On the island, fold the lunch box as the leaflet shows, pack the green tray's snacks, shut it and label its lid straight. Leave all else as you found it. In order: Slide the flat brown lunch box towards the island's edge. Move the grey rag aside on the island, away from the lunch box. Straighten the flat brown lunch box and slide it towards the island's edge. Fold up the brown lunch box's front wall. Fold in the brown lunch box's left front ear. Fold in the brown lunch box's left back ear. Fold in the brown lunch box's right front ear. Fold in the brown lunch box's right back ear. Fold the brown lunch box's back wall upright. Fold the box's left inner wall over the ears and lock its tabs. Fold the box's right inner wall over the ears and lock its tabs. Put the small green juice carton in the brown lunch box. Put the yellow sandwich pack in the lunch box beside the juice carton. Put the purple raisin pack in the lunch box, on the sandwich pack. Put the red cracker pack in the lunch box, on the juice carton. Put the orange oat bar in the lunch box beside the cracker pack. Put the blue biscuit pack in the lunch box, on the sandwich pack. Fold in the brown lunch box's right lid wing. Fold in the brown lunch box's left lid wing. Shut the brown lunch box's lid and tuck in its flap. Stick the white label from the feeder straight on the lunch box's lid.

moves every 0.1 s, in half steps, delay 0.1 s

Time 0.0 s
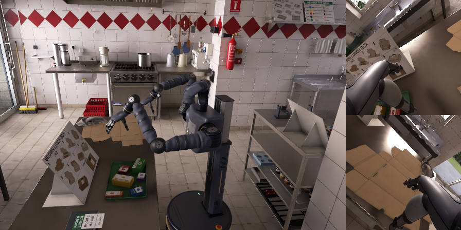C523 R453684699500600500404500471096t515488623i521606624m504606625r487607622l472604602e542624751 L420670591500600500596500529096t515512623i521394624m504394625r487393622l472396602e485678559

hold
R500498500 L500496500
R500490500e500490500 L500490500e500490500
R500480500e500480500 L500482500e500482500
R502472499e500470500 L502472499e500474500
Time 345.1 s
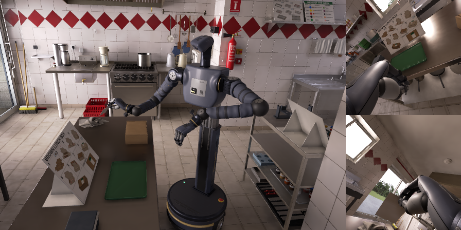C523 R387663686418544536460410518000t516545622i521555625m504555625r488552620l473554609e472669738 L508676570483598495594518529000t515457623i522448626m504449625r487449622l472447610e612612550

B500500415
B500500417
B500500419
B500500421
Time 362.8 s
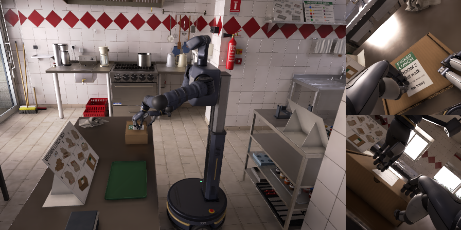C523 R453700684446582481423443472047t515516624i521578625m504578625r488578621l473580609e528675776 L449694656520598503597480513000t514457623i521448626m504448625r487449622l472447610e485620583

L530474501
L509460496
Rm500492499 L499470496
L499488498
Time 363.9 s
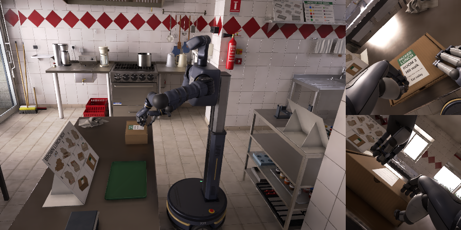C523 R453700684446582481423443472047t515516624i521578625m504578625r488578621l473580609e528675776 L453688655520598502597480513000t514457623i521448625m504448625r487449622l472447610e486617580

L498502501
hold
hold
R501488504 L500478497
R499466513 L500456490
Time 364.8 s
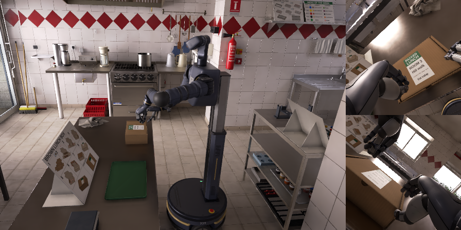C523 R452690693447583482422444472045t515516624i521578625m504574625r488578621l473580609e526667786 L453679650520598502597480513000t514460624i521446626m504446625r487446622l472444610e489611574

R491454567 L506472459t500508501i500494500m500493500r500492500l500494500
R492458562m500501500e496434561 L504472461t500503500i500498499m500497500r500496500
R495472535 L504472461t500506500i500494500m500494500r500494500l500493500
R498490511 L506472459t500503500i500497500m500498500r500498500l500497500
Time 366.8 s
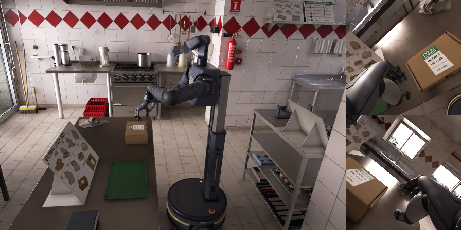C523 R450680707447583481422444472047t515516624i521578625m504578625r488578621l473580609e526655798 L455667633520598502597480513026t515474624i521433625m504433626r487432622l472431610e501605561

hold
hold
hold
hold
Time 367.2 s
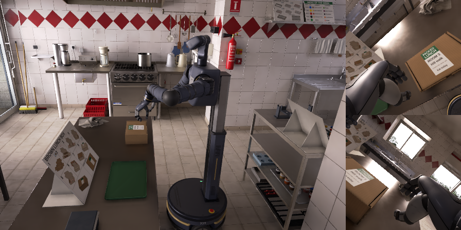C523 R450680707447583481422444472047t515516624i521578625m504578625r488578621l473580609e526655798 L455667633520598502597480513026t515474624i521433625m504433626r487432622l472431610e501605561

done
